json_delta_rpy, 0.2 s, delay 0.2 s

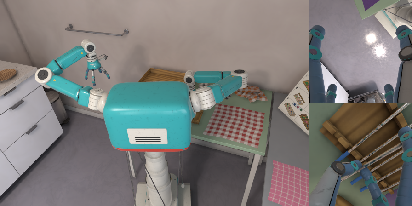R 354 -218 72, 0 -1 -100, 22 98 -1, 1, tips 0 -7 123, 75 0 121, 0 8 123, -76 0 121. L 312 359 328, 0 0 -100, 0 -100 0, 126, tips 0 73 123, 73 0 123, 0 -73 123, -73 0 123. Base. Camera -898 -175 1095, 77 12 -62, 9 -99 -9

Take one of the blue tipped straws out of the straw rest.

{"right": {"grip": 0.00}, "base": {"forward": -0.4, "left": 0.0, "turn_left": 0.0}}
